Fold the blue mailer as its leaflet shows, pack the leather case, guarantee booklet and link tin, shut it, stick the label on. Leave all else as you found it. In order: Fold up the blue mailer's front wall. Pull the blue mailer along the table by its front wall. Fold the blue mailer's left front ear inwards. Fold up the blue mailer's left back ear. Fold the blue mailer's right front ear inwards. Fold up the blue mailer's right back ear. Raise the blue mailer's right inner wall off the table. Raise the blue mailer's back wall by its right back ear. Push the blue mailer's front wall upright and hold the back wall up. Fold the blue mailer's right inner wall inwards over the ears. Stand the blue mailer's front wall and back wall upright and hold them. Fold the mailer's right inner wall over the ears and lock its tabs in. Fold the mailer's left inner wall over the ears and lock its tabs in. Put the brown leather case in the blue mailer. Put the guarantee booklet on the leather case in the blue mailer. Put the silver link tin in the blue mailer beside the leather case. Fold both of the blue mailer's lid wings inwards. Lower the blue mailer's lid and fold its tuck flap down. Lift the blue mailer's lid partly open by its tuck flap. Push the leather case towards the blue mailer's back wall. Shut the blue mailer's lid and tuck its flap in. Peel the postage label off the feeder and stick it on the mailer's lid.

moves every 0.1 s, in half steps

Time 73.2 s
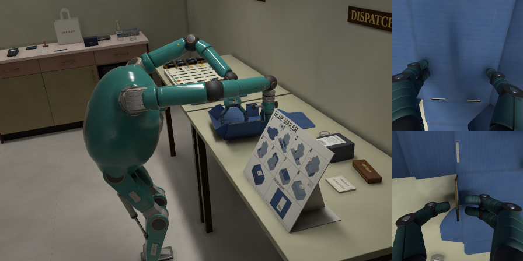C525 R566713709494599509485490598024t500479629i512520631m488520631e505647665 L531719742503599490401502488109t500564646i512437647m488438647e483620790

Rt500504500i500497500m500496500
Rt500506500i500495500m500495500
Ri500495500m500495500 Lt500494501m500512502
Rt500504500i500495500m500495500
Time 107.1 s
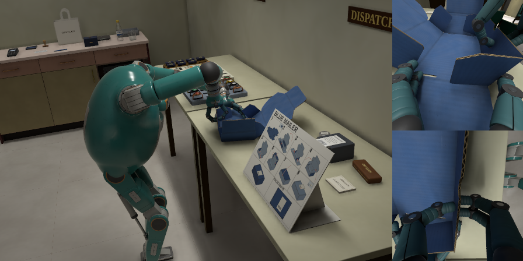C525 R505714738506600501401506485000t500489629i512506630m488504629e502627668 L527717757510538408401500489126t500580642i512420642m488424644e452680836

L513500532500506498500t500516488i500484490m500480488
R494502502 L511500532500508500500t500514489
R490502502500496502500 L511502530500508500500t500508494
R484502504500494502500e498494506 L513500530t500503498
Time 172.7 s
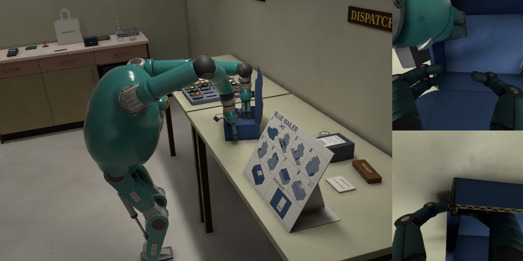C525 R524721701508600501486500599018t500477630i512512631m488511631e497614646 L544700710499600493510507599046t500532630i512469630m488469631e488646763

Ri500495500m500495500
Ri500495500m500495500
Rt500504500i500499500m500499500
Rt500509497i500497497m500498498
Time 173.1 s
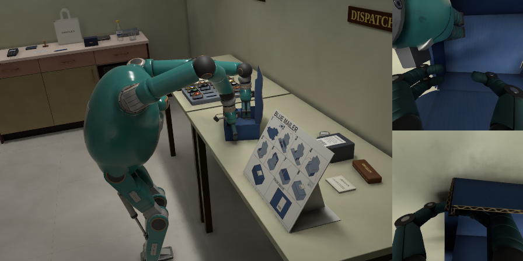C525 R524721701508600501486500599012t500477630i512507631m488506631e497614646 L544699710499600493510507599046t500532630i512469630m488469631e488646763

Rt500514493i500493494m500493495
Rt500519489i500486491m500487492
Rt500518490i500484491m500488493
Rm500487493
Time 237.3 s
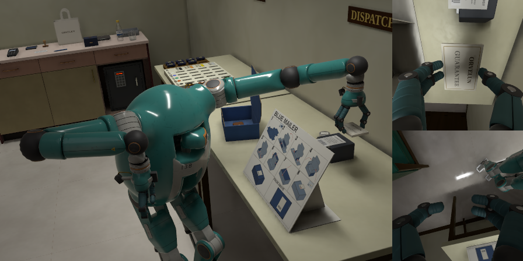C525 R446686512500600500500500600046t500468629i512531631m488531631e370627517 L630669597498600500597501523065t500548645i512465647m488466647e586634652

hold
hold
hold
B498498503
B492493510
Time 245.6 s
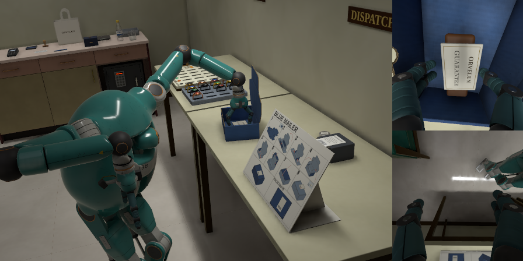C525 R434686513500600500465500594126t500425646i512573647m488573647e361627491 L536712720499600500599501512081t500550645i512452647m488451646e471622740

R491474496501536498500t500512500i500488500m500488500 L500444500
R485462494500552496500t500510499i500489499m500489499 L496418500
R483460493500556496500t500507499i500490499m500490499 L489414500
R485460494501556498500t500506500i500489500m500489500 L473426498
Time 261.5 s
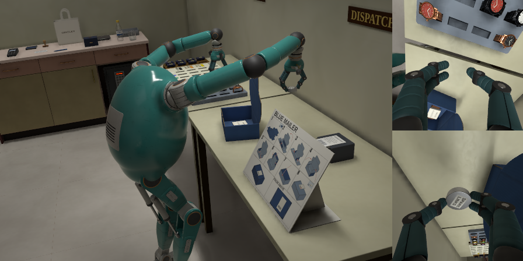C525 R596662707497598520401500484042t500471645i512531646m488529646e546616641 L517677826500600500587500549033t500526645i512476647m488476646e445637837

hold
hold
hold
B500500499
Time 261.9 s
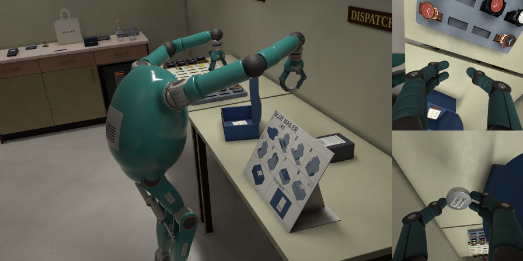C525 R596662707497598520401500484042t500471645i512531646m488529646e546616641 L517677826500600500587500549033t500526645i512476647m488476646e445637837

B497503492
B492508479
B488514464
B483519452
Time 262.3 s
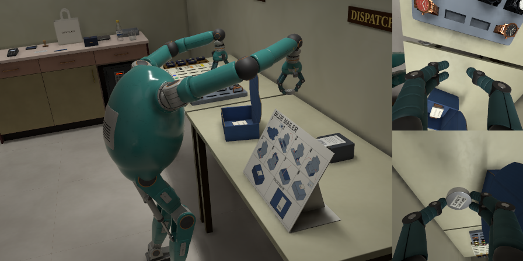C525 R590663696498598521400500492042t500471645i512531646m488529646e538616635 L521677820500600500591500542033t500526645i512476647m488476646e449637837

B480523441
B477527433
B476529428
B476529427
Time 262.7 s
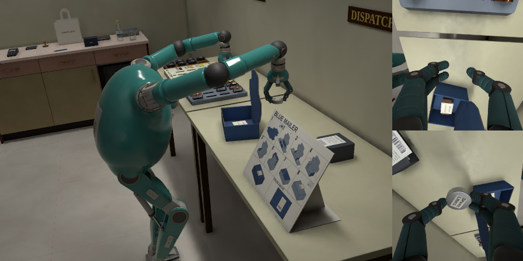C525 R570662670503598521401500512042t500472645i512531646m488529646e508616621 L528677805500600500597500523033t500526645i512476647m488476646e461637836

B477528430
B479525436
B481522444
B485517455
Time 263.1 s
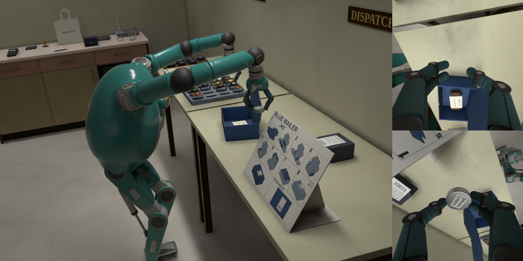C525 R548662650507598520405500531042t500472645i512531646m488529646e477616613 L532677791500600500600500505033t500526645i512476647m488476646e472637833

B489512468
B494507483
hold
hold
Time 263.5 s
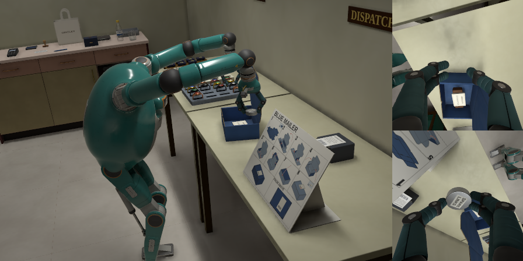C525 R543662646507598519406500535042t500472645i512531646m488529646e466616612 L532677787500600500600500500033t500526645i512476647m488476646e476637832

hold
hold
hold
hold
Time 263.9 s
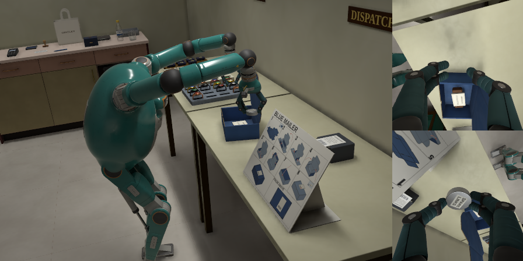C525 R543662645507598519406500535042t500472645i512531646m488529646e467616612 L532677787500600500600500500033t500526645i512476647m488476646e476637832

hold
hold
R489514540502492500500
R478526578502486500500
R474532592502484500500
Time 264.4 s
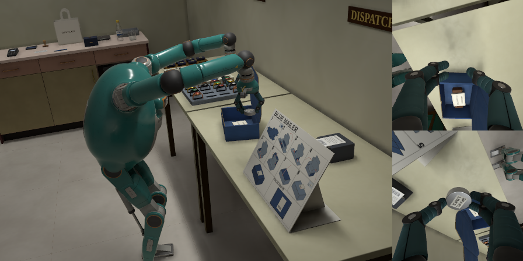C525 R540665654506598520405500530042t500472645i512531646m488529646e467616612 L532677787500600500600500500033t500526645i512476647m488476646e476637832

R474532594504484499500e509500509
R472534594504482499500e514496516
R474532592502482500500
R474532592502484500500
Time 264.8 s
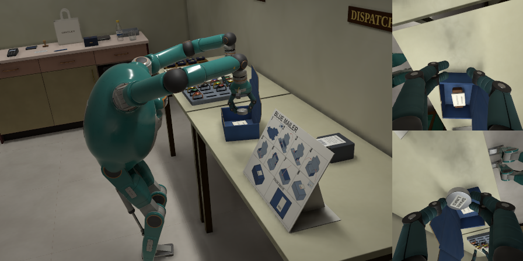C525 R534672674504597523401500517042t500472645i512531646m488529646e470616615 L532677787500600500600500500033t500526645i512476647m488476646e476637832

R474534592504484499500
R474532592504484499500e526506529
R474532594504484499500i500489498e529500539
R476530594504484499500
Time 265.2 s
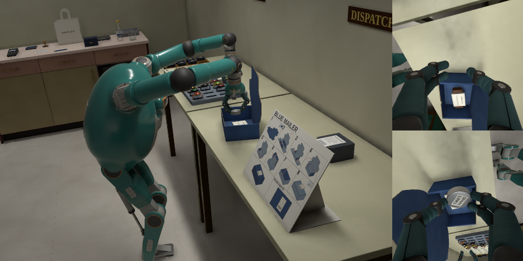C525 R527680694501597525400500505039t500473645i512531646m488526646e476618622 L532677787500600500600500500033t500526645i512476647m488476646e476637832

R480528595504486499500
R486528597502488500500
R491526598502490500500e537508568
R497522601502492500500e534506574
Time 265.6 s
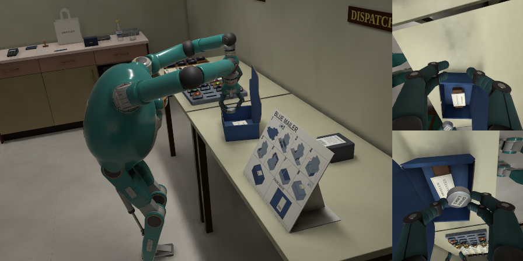C525 R523686715499596527400500496038t500473645i512531646m488526646e485620635 L532677787500600500600500500033t500526645i512476647m488476646e476637832

R505518600e531506581
R509518600
R512518595
R520522580
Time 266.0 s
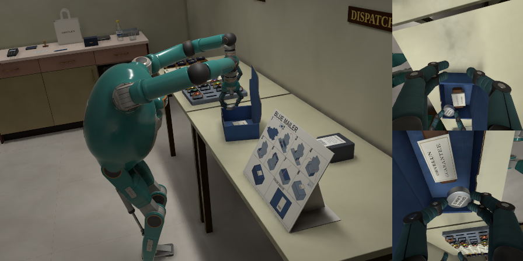C525 R525690736498596527400499494038t500473645i512531646m488526646e491623654 L533677787500600500600500500033t500526645i512476647m488476646e476637832

R526524561e513522569
R522520542
R513512524
R505506509
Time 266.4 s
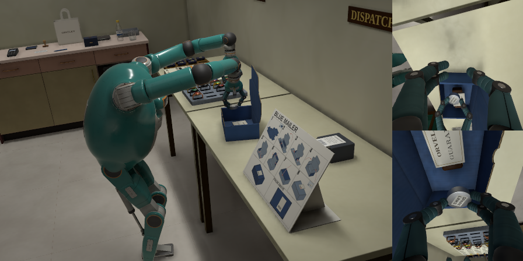C525 R529694747498596527400499494038t500473645i512531646m488526646e493627665 L532677787500600500600500500033t500526645i512476647m488476646e476637832

R502500502
hold
hold
R513526510500500498500
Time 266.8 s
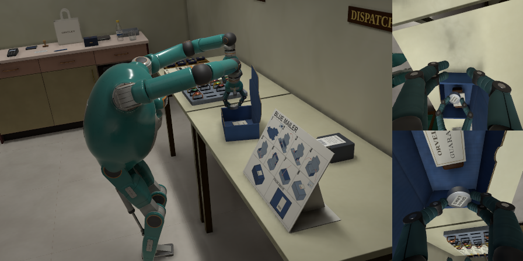C525 R529695747498596528400500494038t500473645i512531646m488526646e493627665 L532677787500600500600500500033t500526645i512476647m488476646e476637832

R527554519
R520572514
R509572505e506536511
R500568498e503528506
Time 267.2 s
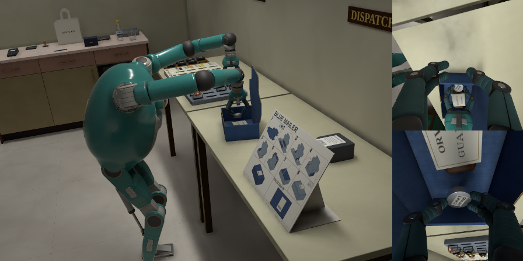C525 R533710750498596528400500494038t500473645i512531646m488526646e495636670 L533677787500600500600500500033t500526645i512476647m488476646e476637832

R498556498
R500538500
R500532500t500507499i500492498m500495499
R502514500t500502500i500497500m500498500
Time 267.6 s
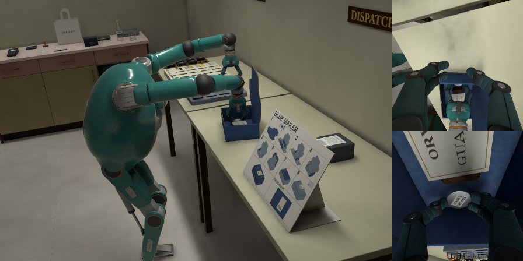C525 R532717750499596528400500494039t500472645i512530646m488526645e495641671 L532677787500600500600500500033t500526645i512476647m488476646e476637832

Rt500499500i500501500m500501500
Rt500498500i500503500m500503501
Rt500498499i500504500m500504501
Rt500497499i500504500m500506501
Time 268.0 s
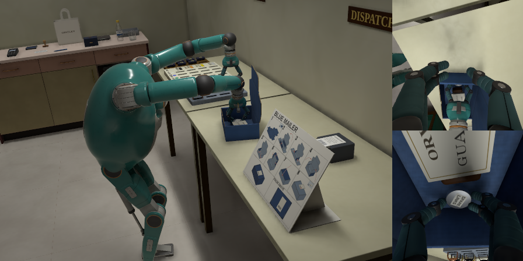C525 R532718750498596528400500494045t500469645i512534646m488529646e495641671 L532677787500600500600500500033t500526645i512476647m488476646e476637832

Rt500490500i500507500m500512501
Rt500490500i500505500m500511501
Rt500494500i500505500m500506500
Rt500498500i500504500m500502500
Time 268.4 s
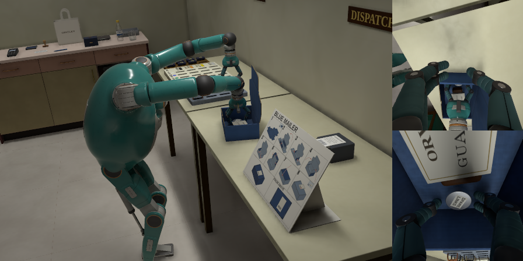C525 R532718750499596528400500494061t500460645i512538646m488539646e495642671 L532677787500600500600500500033t500526645i512476647m488476646e476637832

Rm500499500
hold
hold
R500454500i500501501 L546492494504500499500
R500408502t500504500i500496500m500496500 L591484490506498501500
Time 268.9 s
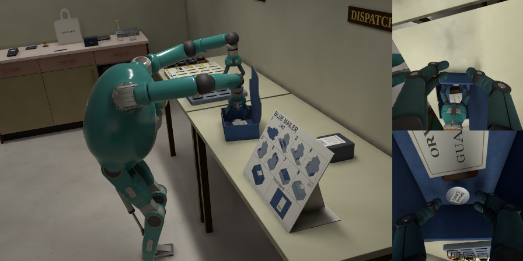C525 R532711750499596528400501494062t500460645i512541647m488538646e495640671 L539676787500600502600500500033t500526645i512476647m488476646e478637829

R500388500500502500500t500512500i500488500m500488500e493434493 L599482487508498501500
R490400497t500512500i500488500m500488500e491438491 L583486489508498501500
R466422484t500507500i500488500m500494500e490442467 L560488494506498499500
R445448467498500500500t500505500i500495500m500495500 L536490497
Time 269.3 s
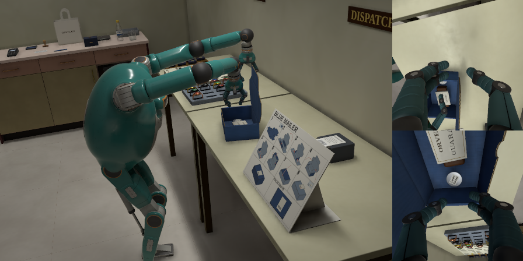C525 R529693748499596527400501495040t500471645i512529647m488528647e493626667 L554673785498600506600502502033t500526645i512476647m488476646e488633809

R463472434492500501500t500501500i500499500m500499500 L516498498504500498500
R494476410490500501500t500504499i500498499m500496499
R509482396488500502500t500501500i500498500m500498500e483478434
R510484394488500502500t500504500i500497500m500497500e479478434 L502500502500500500500
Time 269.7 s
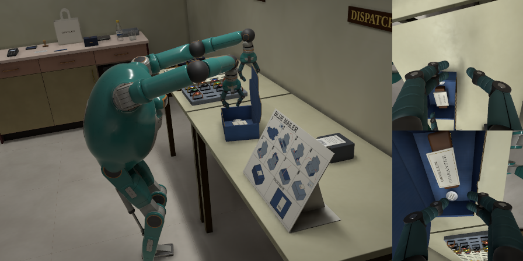C525 R526688727500598520400500495033t500475645i512525646m488525646e490620652 L556673784499600507600501502033t500526645i512476647m488476646e488632806

R511482396488500500500t500507498i500495499m500495499e478482436
R510484394488500500500t500499500i500499500m500500501e478488438 L500502500
R511480396488500502500m500502501e474486443
R511482396488500502500i500502501e475490447
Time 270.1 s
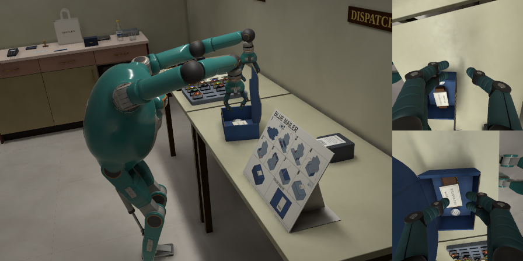C525 R529684707500599512400500495030t500476645i512523646m488523647e485617638 L556673785499600507600501502033t500526645i512476647m488476646e489633806

R509482396488500500500m500501500e473490449
R511484398488500500500e474494453
R521480400488500500500e479496464
R534478407486500502500e490498483
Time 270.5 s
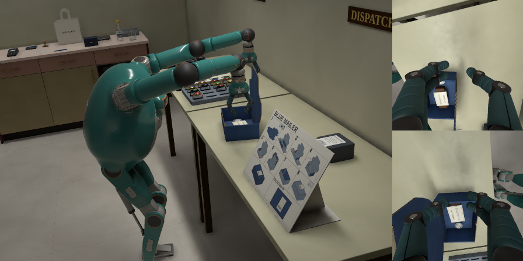C525 R533679682500600503400501495033t500474645i512524647m488524647e479615628 L556673785499600507600501502033t500526645i512476647m488476646e488632806

R560476432486500502500e511500519
R583474459488500502500e529504553
R588476482490500501500
R580482496492500499500
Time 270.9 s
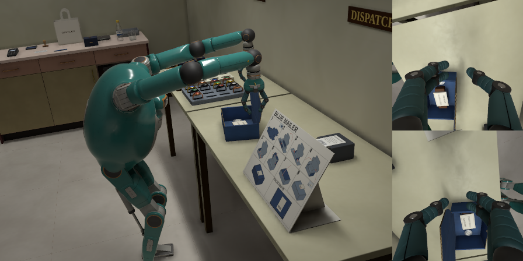C525 R550674674499600495400499495033t500474645i512524647m488524647e484617637 L556673785499600507600501502033t500526645i512476647m488476646e489633806

R557486501494500499500
R533492502
R516496502
hold
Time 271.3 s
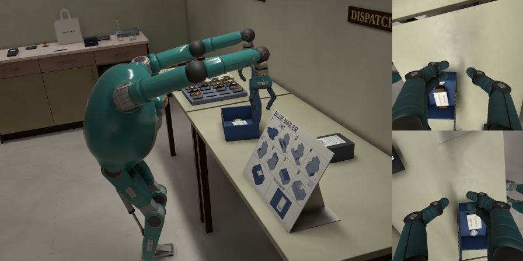C525 R557673674499600493400499495033t500474645i512524647m488524647e489619647 L556673785499600507600501502033t500526645i512476647m488476646e489632806

hold
R500500500
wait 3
L498500500
R500500502
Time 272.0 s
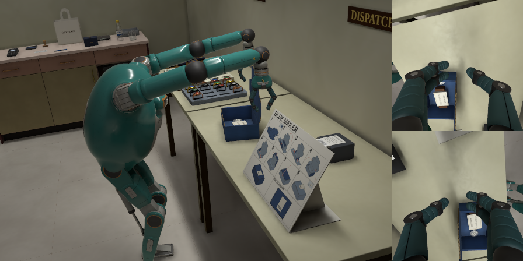C525 R557673674499600493400499495033t500474645i512524647m488524647e489619647 L556673785499600507600501502033t500526645i512476647m488476646e488633806

hold
hold
hold
R501500522498498500500t500504501i500495500m500495500 L501500478t500495500i500505500m500504500
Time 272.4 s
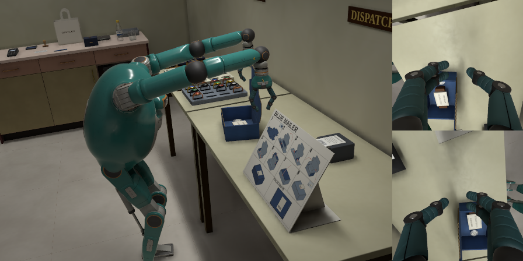C525 R557673675499600493400499495033t500474645i512524647m488524647e489619647 L556673785499600507600501502033t500526645i512476647m488476646e488633806

R500500546 L502500455
R499500557500498500500t500505500 L503500447t500495500m500504500
R499502555500498502500t500503499i500497499m500497499 L503500449500500502500i500502499m500501500
R499502557t500507497i500494498m500494498e504500548 L503500447t500494498i500505498m500505499
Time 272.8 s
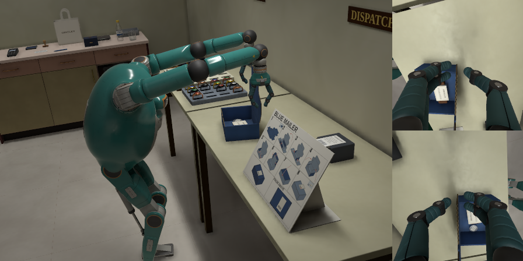C525 R557673687498600493400498493022t500480645i512519646m488519646e491620655 L556673773498600507600502502022t500520645i512481646m488480646e490632799

R501500552500498500500t500505500i500495500m500495500 L501500449498502500500t500495500i500505500m500504500
R500498532t500503501 L500500470
Rt500502501i500497501m500497501 L501502490500500500500t500497501i500503501m500503501
Rt500504500i500496500m500496500 Lt500496500i500504500m500504500
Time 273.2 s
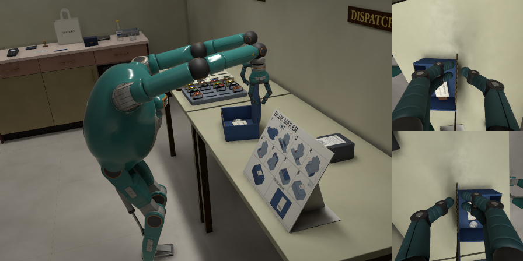C525 R556673693499600492400498492013t500484645i512514647m488514647e491620661 L556673768498600507600502501013t500515645i512486647m488484647e491632793

Rt500505500i500495500m500495500 L500498500t500495500i500505500m500505500
Rt500504500i500495500m500495500 Lt500495500i500505500m500505500
Rt500504500i500495500m500495500 Lt500496500i500505500m500504500
Rt500504500i500495500m500495500 Lt500496500i500505500m500505500
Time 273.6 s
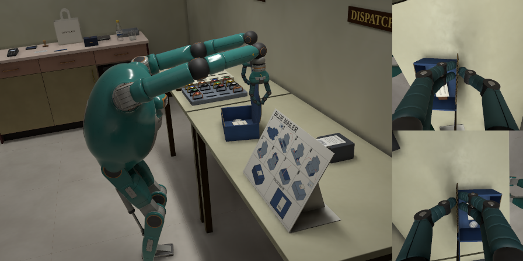C525 R556673693499600493400498492002t500490645i512509647m488508647e491620661 L556673768498600507600502501002t500509645i512491647m488489647e491632793

Rt500504500i500495500m500495500 Lt500496500i500503500m500505500
Rt500502499i500498499m500498499 Lt500501500i500500499m500505500
Rt500507496i500495497m500495497 Lt500498499i500503499m500501499
Rt500512494i500492495m500492495 Lt500492496i500507497m500504497
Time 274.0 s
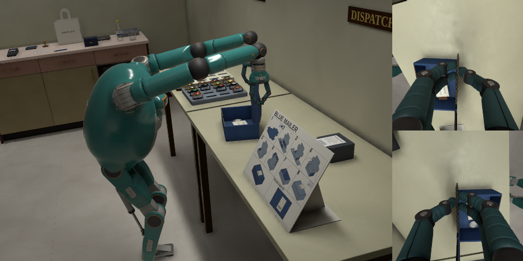C525 R556673693499600493400498492000t500491645i512507646m488507646e491620661 L556673768498600507600502501000t500509646i512492647m488492647e491632793

Rt500512494i500491496m500491496 Lt500487494i500510496m500507496
R496498501500510500500 L496500501500490500500t500487494i500511496m500509496
R490498501500528500500 L490500499500472500500
R486498502500542500500 L485500496500458500500
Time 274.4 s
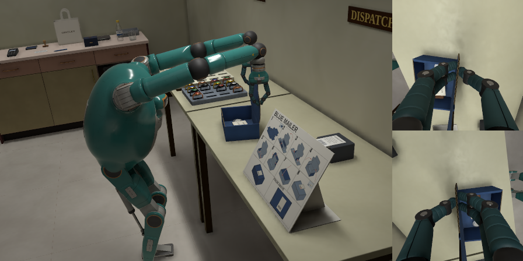C525 R556673693498600493400498502000t500491645i512506646m488507646e491620660 L556673768497600507599502511000t500508645i512493647m488492646e491632794

R484498502500546500500 L483500494500454502500
R483500506500546500500 L483500494502454502500i500509496m500510496e497496510
R483500508500546500500i500494497m500489495 L483500492502454500500
R483498510500546500500e496488497 L485498490500454500500
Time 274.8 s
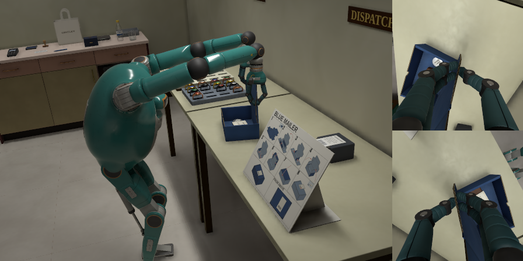C525 R552673693495600493408498540000t500491645i512505646m488508647e490619657 L551673767495600507588501548000t500508645i512494646m488491646e491632797

R483498512500546500500e494484499 L486498486500454502500
R486498514500546500500 L486498484500454502500
R486500516500546500500 L486500484500456500500e497492506
R488500518500546500500 L488500483500456500500e497490506
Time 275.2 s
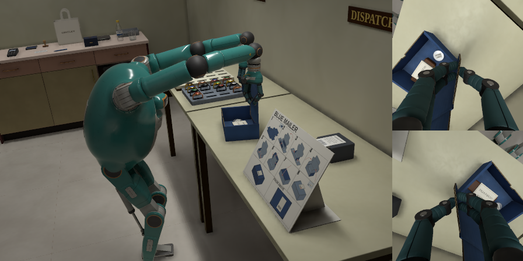C525 R549673695493600494425499566000t500491645i512505646m488507646e489616657 L549673765493600505570501572000t500508645i512494646m488492646e490632799

R488498518500546500500 L490498483500454500500
R490500517500546500500 L491500481500454500500
R492498519500544498500 L493498481500454500500
R490500519502544498500 L491500481500454500500
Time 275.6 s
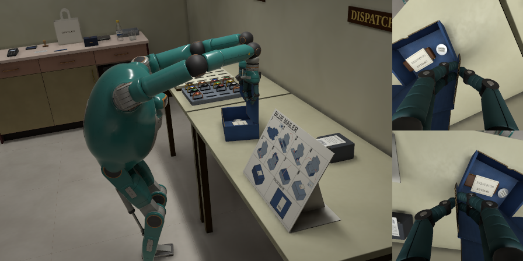C525 R546673698492600496455500589000t500491645i512506646m488506646e489615657 L547672761492600503537501593000t500508645i512494646m488492646e490632799

R488500520501546496500e494484497 L489502479500454498500
R486502520503546494500t500512494m500492496e489478489 L487502479499456494500
R484504520503544490500 L483504480498456488500
R480506517504540483500 L480508482498458482500
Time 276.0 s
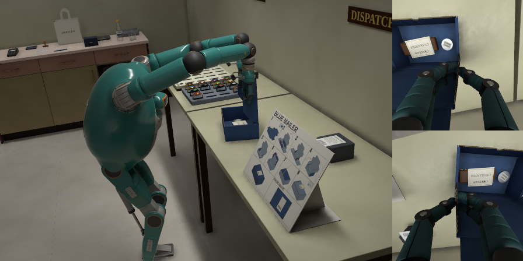C525 R543674702497600499487501599000t500491645i512506646m488506646e487611655 L544673757498600500505500600000t500508645i512494647m488492646e489632803

R474512516505536477500 L474514485497464478500
R467516510504526469500 L466518488498476470500
R460524505503510461500e459456447 L459526495499490462500e473506572
R456532502502498455500 L456532500501500458500
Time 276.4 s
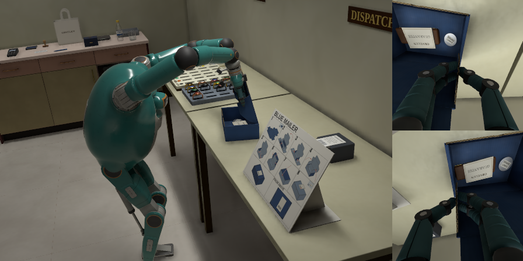C525 R536677703523597501502499600000t500491645i512506646m488506646e480603644 L537677756524597500490502600000t500508645i512494646m488492646e485634816

R458536499500496454500 L456540502503504457500e474524560
R462540499500496454500 L460544501504504457500e478532549
R466544498498494456500 L464546503504504455500
R469542498497492458500 L468548504506508455500
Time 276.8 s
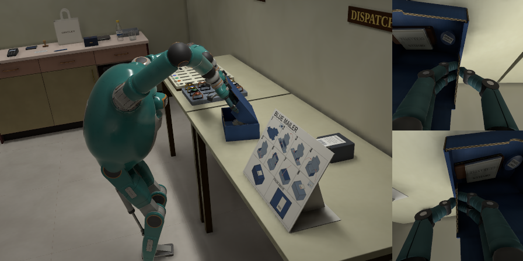C525 R528686702554584502498499600000t500491645i512506646m488506646e474598639 L528685756555584501495502600000t500508645i512494646m488492646e480639827

R478538499493490463500 L474546505511512458500i500508497
R486530500494490471500 L482538502510510468500t500493497i500504498m500505498
R492518499495494480500 L492520503t500501500i500501500m500500501
R496508499498498488500 L482490504502502498500t500502500i500499500m500498500
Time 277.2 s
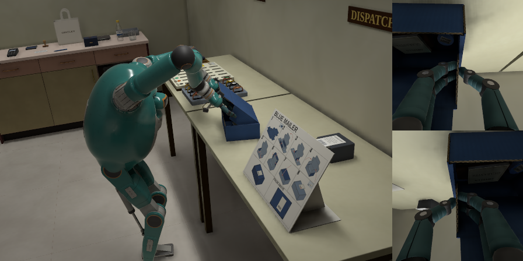C525 R525691701569573503492503600000t500491645i512506646m488506646e477601640 L525690756569572501500498600000t500509646i512492647m488492647e478645830

L456454506500502502500t500503500i500498500m500497500
L453442526497516506500t500500499i500500499m500499499e456468550
L478460561494538515500t500501500i500500499m500498500e401476604
R500502502498500500500 L505482582489550522500t500510500i500490500m500490500e368478618
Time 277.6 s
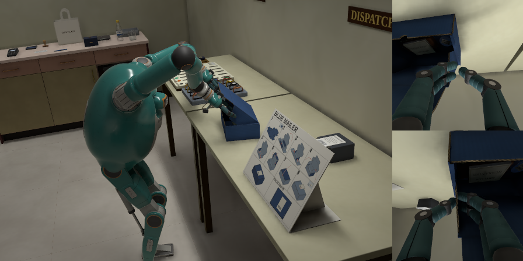C525 R525691701570572504492503600000t500491645i512506646m488506646e478601641 L518682764562577487519502598004t500511645i512491646m488489646e467639842

L520490574481550521500t500518500i500481500m500481500
L532494556472546520500t500505500i500496500m500497500
L549506532460540519500t500505500i500494500m500494500
L564520512450534519500t500510500i500489500m500489500
